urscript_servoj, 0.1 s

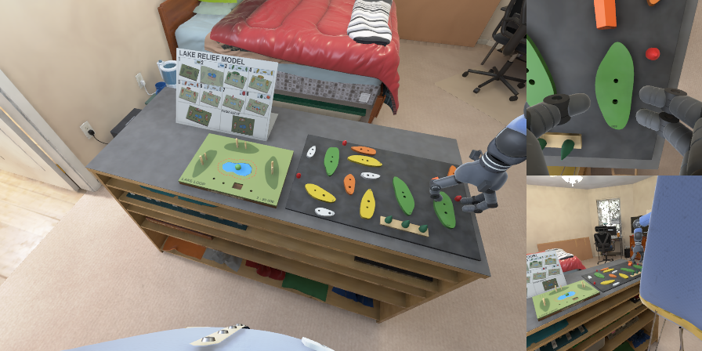R joints 108 63 -127 109 -68 1 -129, 660 -485 54, 0 1 -100, -12 -99 -1, 56, tips 0 -40 164, 15 38 165, -15 38 165. Torso joints 769. Base. Camera 130 6 718, 61 13 -78, 20 -98 -1
servoj([1.8784, 1.1041, -2.2107, 1.9061, -1.1818, 0.0112, -2.2578])
rq_move(161)
set_thumb([0.000, -0.040, 0.164])
set_index([0.015, 0.038, 0.165])
set_middle([-0.015, 0.038, 0.165])
set_torso([0.769])
set_base([0.000, 0.000, 0.0000])

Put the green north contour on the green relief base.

servoj([1.8705, 1.1032, -2.2112, 1.9030, -1.1753, 0.0071, -2.2599])
set_thumb([0.000, -0.041, 0.164])
set_index([0.015, 0.039, 0.166])
set_middle([-0.015, 0.039, 0.166])
